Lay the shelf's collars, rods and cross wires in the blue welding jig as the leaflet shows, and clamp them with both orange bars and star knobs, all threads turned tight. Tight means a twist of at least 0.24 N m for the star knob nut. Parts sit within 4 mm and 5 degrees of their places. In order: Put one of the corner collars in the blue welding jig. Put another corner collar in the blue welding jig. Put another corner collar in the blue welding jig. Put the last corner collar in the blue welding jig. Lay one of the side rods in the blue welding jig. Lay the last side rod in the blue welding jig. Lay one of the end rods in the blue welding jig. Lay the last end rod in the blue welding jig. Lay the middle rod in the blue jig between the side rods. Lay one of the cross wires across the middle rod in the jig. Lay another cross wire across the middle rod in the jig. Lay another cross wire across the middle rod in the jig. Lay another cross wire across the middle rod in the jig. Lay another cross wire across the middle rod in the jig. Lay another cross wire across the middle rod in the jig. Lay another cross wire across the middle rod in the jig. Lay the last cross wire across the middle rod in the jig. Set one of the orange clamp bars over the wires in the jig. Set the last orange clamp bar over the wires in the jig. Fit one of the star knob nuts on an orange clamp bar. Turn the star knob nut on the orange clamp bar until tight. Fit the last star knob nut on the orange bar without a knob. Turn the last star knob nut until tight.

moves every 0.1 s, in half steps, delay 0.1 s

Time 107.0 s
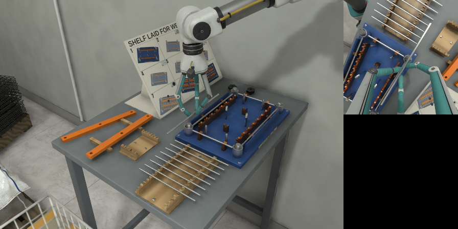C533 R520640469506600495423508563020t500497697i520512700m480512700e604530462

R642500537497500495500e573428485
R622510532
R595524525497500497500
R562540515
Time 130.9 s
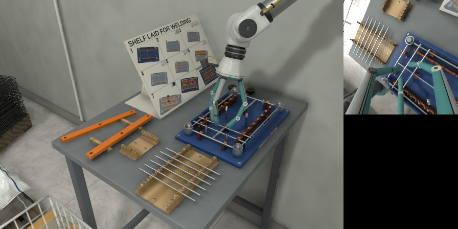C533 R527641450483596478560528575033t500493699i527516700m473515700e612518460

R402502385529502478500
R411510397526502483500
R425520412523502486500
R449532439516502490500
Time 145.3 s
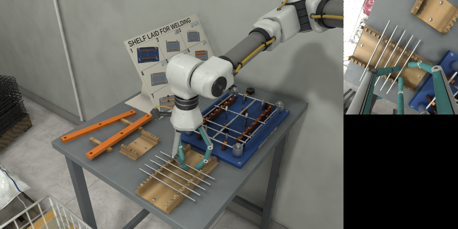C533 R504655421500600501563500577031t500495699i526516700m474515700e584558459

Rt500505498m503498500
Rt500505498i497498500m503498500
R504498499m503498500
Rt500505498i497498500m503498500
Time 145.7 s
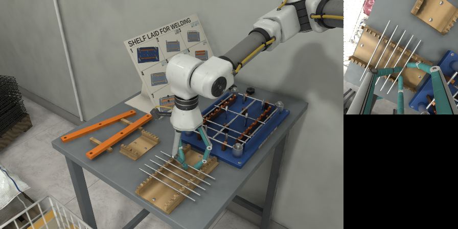C533 R504655421500600501563500578023t500498698i522513700m478513700e584558459

Ri497498500m504498499
Ri497498500m504498499
Ri497498500m504497499
Ri496497499
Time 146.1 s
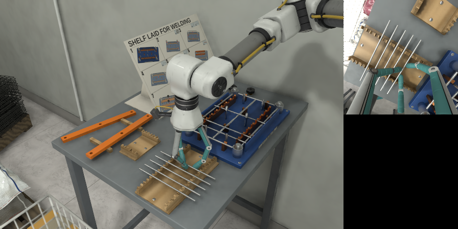C533 R504655421500600501563500578019t500498698i520512700m481512700e584558459

Ri496496499m503496499
Rt500504498m502496499
Ri498496499m502496499
R501494498
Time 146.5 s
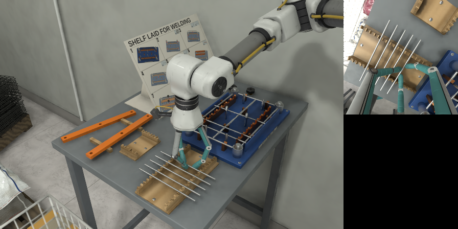C533 R504655421500600501563500577017t500497698i518511700m482511699e584558459

R501484498
R502468499
R505448503498500501500
R510434508
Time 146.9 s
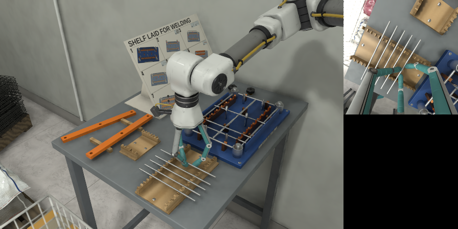C533 R504651421500600500563500577017t500497698i518510700m482511699e585556460

R526434526495500503500
R542444549493500506500
R564460578490500509500
R581472597486500510500e595348500
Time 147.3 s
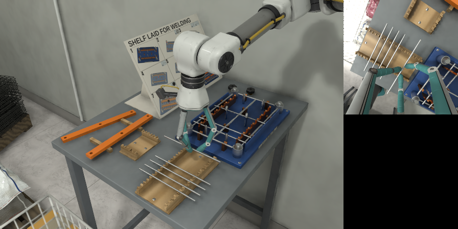C533 R510642428497600497563504577017t500497698i518510700m482511699e594539462

R593484610485500512500
R597490617481500515500
R598496621481500515500
R598498621479500516500
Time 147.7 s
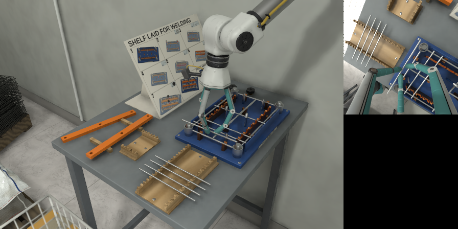C533 R526640447489598487562517577017t500497698i518510700m482511699e610516459

R596498622481500515500
R598498621481500515500e570500490
R597498619481500515500
R596500613483500513500
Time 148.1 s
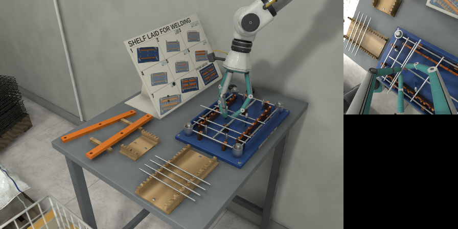C533 R542640468480595476560532573017t500497698i518511700m482511699e622512456

R589508605485500512500
R577518589488498509500
R554530564491498506500
R532536537
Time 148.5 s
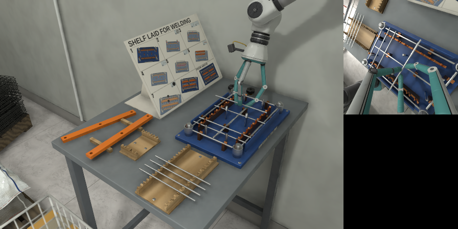C533 R555643484473591468558542570017t500497698i518511700m482511699e628519457

R514526515
hold
hold
hold
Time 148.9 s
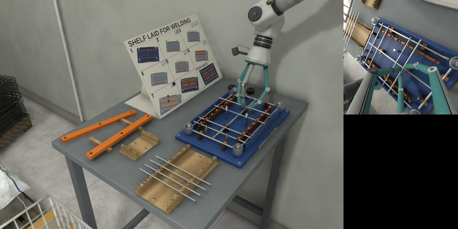C533 R557646486473591467557542570017t500497698i518511700m482511699e627521458

hold
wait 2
R499498496
R497498497
hold
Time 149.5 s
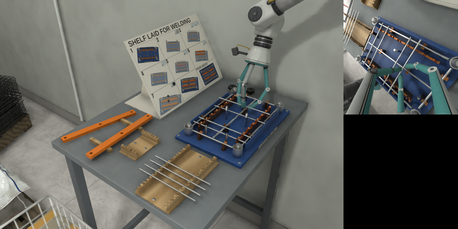C533 R557646486473591467557542570017t500497698i518511700m482511699e627521458

hold
hold
R503502495501500502500
R505506495501502502500
R503510495
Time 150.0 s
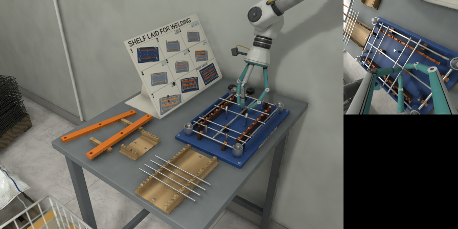C533 R557647486473591467557542570017t500497698i518511700m482511699e627521458

R501512496
R499510496
R501508496
R501502498
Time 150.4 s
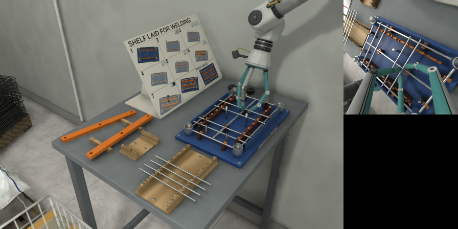C533 R557649486472591468558543570017t500497698i518511700m482511699e626522458

hold
hold
hold
Rt500495502i502501500m498501500
Ri502501499m498501499
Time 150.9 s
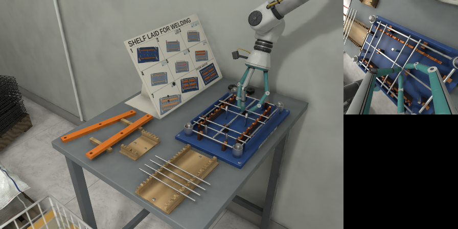C533 R557650486472591468558542570017t500497698i518511700m482511699e626522458

hold
Rt500497501i503502500m497502500
Rt500499500i504502501m496502501
Ri504502501m496502501
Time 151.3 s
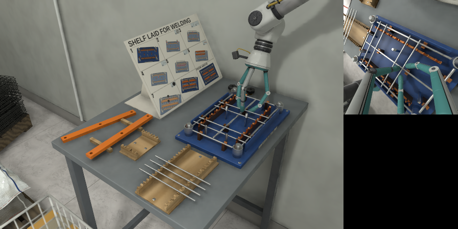C533 R557650486472591468558542570026t500491700i521512699m479512699e626522458

Rt500501499i503502500m497502500
Rt500502500i503501500m497502500
Ri502501500m497502500
Ri502501500m498501500
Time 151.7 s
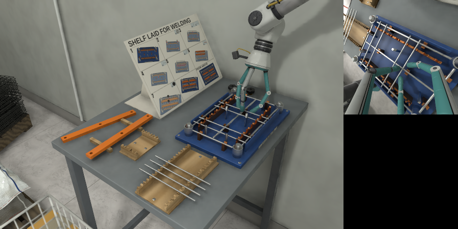C533 R557650486472591468558542570031t500493700i525514700m474515699e626522458

Ri502501500
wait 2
R505482505500494500500
R509464510502488499500
R504448507504476499500
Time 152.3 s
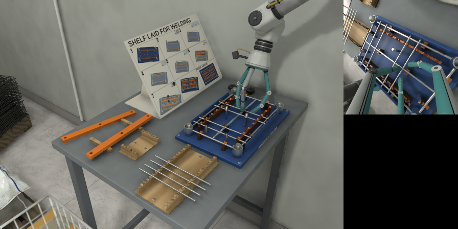C533 R557648486473591467556542571033t500493700i527515700m473516699e626522458

R491444490504466499500
R465452462505448497500
R442464435509430496500
R426478416511414495500
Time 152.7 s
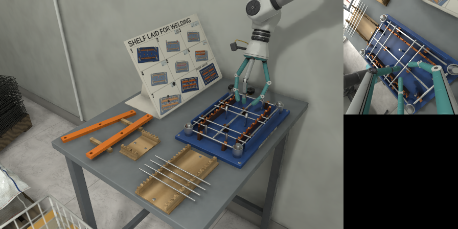C533 R555640484482592465539540583033t500493700i527515700m473516699e625520458

R421486411514404496500
R423492413515400500500
R428496413515398502500
R432496414514398505500
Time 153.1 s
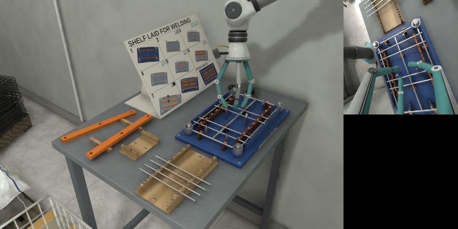C533 R543638470503595468489532594033t500493700i527515700m473516699e615525461

R435496416514398507500
R438496419512398507500
R440496421513400509500
R440496421509400512500
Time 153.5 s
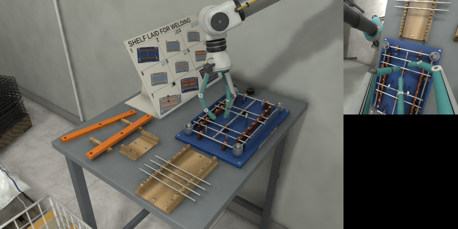C533 R533638457515597482435524572033t500493700i527515700m473516699e605531462

R442496420507400513500
R442496420505398513500
R441496418504398514500
R441498418502398516500
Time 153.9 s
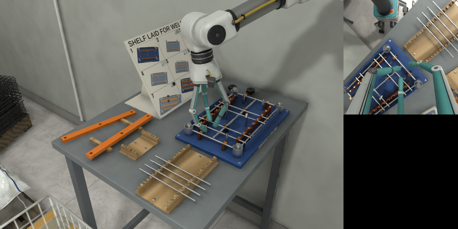C533 R522638445515599496404516523033t500493700i527515700m473516699e597539463

R441498416500398515500
R437502411498398515500
R433506410495400514500
R434520414495410512500e443542488
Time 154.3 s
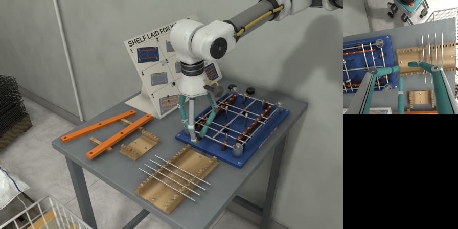C533 R510638431507600502407507463033t500493700i527515700m473516699e588547461

R443534426494424510500e449540486
R462544448496442507500
R479548468495460505500
R495534487497478503500
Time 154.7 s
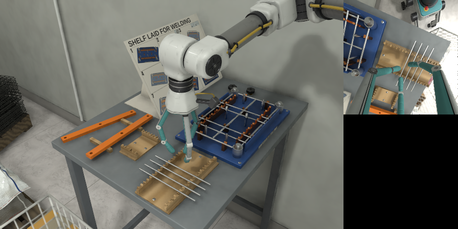C533 R501645419501600501432501427033t500493700i527515700m473516699e580553459

R498516494499490502500
R501502498
hold
hold
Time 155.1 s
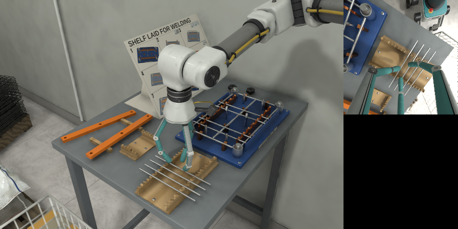C533 R500648418500600500437500422033t500493700i527515700m473516699e580554459

hold
hold
hold
R504496499
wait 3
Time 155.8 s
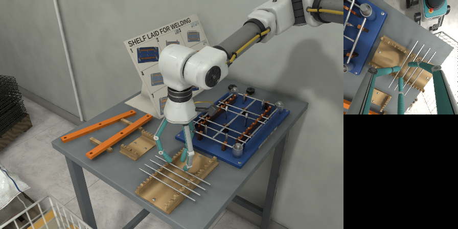C533 R500648419500600500437500422033t500493700i527515700m473516699e580553459

R501508498
R499520498
R499530498
R501532498
R501524498
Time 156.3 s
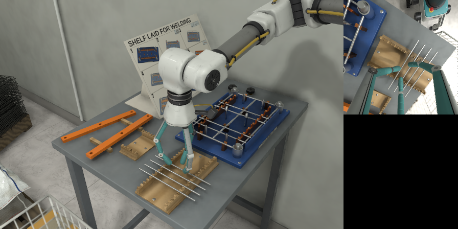C533 R500652419500600500437500422033t500493700i527515700m473516699e579555459

R502516499500500500500
R502508499
hold
hold
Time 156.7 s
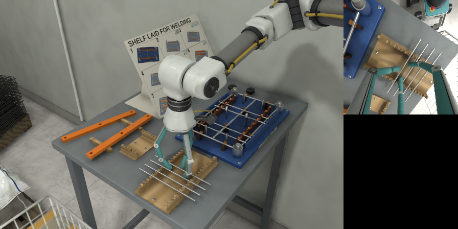C533 R500655419500600500437500422033t500493700i527515700m473516699e579556458

hold
Rt500505498i497499500m502499500
hold
Rt500505498
Rt500505498i498498500m502499500
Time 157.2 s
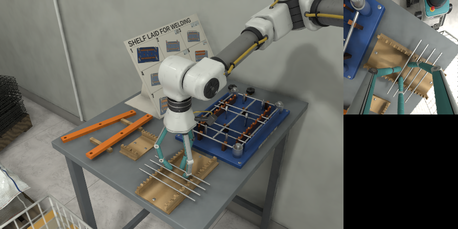C533 R500655419500600500437500422028t500496698i524515700m475515699e579556458

Ri498498500
Rt500505498i498498500m502499500
Ri497499500m502499500
Rt500505498i497499500
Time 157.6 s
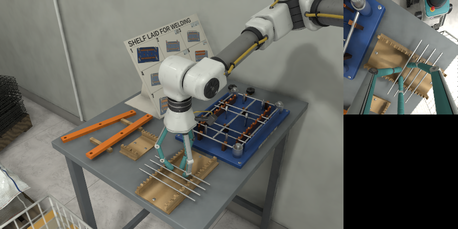C533 R500655419500600500437500422024t500498698i523513700m477514699e579556459

Rm502499500
Ri498498500
Ri498497500m502498500
Ri498496499
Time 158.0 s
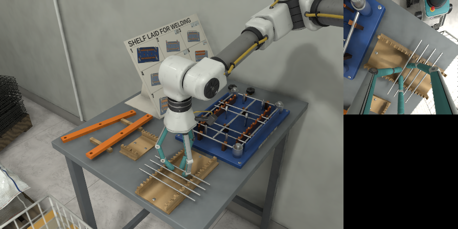C533 R500655419500600500437500422021t500498698i520512700m479513700e579556458

Ri497496499
R501494496i497496499m501498501
R501482498t500504498
R501466498i497496499m502498500
R507446504502500499500m504497499
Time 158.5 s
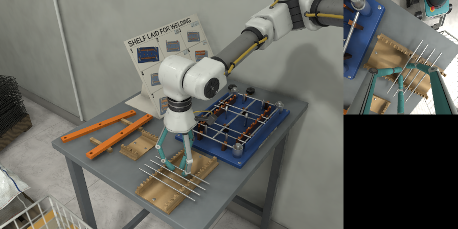C533 R500654419500600500437500422019t500498697i519511700m479512701e579555459

R513432511503500497500
R529432532507500494500
R548444556510500491500
R569462583515500488500
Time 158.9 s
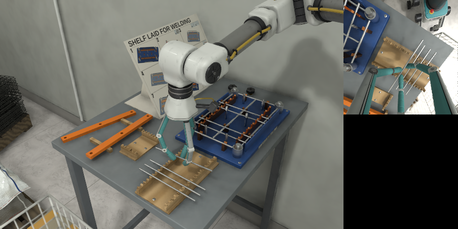C533 R503644422502600502437503422018t500498697i518511700m481512700e583550460

R584478600521500484500
R593490610525500479500
R596496613527500478500
R596498615527500478500
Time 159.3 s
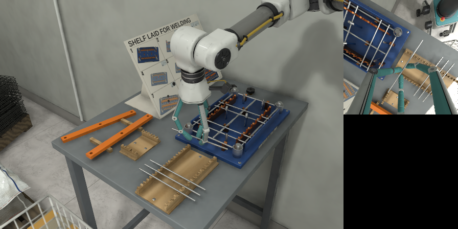C533 R517640440511598514438518424018t500498697i518511700m481512700e593543462

R596498615525500479500
R592506608524500481500
R582514599521500484500
R560528571515500488500
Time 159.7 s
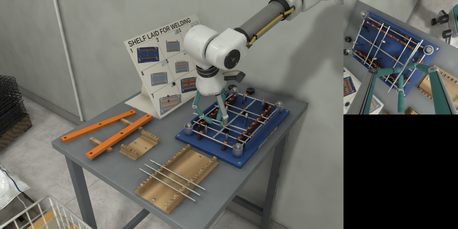C533 R534641460523593528441536427018t500498697i518511700m481512700e600536463

R538534544
R517526518505500497500
R507514504
hold
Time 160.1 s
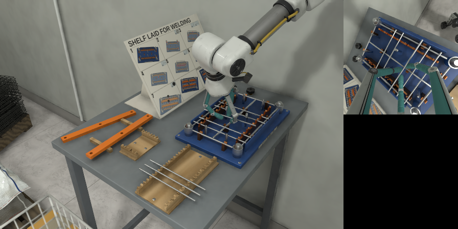C533 R541646469527591532443542430018t500498697i518511700m481512700e600536463

hold
hold
R504502499506498507500
R508508500510494514500
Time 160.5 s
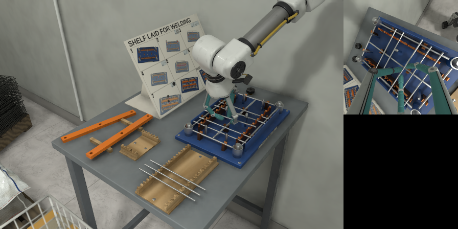C533 R540646469526591534443542430018t500498697i518511700m481512700e601536463

R510512499509494512500
R508514498
R501512496
R501510498501500502500
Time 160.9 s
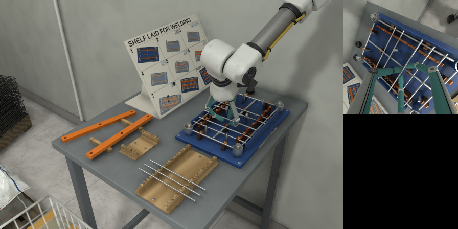C533 R541649469521590538442542430018t500498697i518511700m481512700e602535463

hold
hold
hold
hold
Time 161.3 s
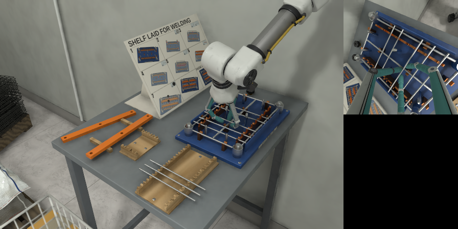C533 R541650469520590538442542430018t500498697i518511700m481512700e602535463

Rt500495502i502501500m498501500
R501496498
Rt500495502
Rt500495502i502501500m498501500
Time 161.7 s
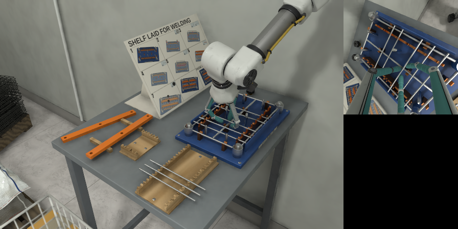C533 R541650469520590538442542430024t500493699i520512700m479513700e602535463

Rt500497501i502501500m497502500
Ri502501500
Ri503501500m497502500
Ri503501500m497502500
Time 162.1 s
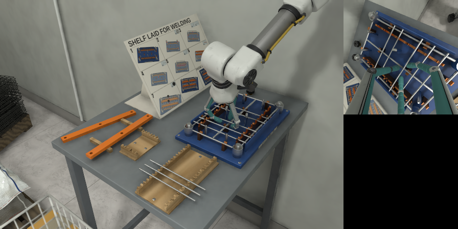C533 R541650469520590538442542430030t500490700i523513700m476515700e602535463

Ri503501500m497502500
Rt500501500i502502500
Ri502502500
Ri502502500m499500500
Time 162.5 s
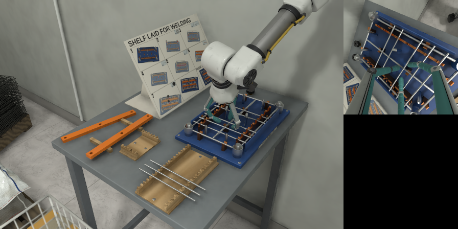C533 R541650469520590538442542430035t500491700i527516700m473517701e602535463

Rt500501500i502501500
R501496496t500502499i502501499m498500499
R496484486
R487468474498500501500i501500500
R471452454495500503500
R456444435491500504500
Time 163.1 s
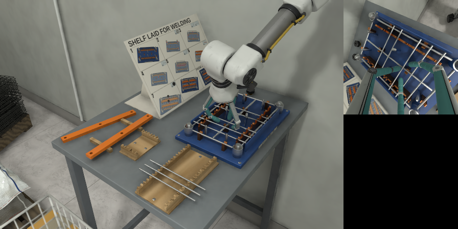C533 R540647467520591537442542430036t500493699i528517699m471517700e602535463

R440450412486500508500
R428460397480500509500
R419474387476502512500
R413484382472502513500
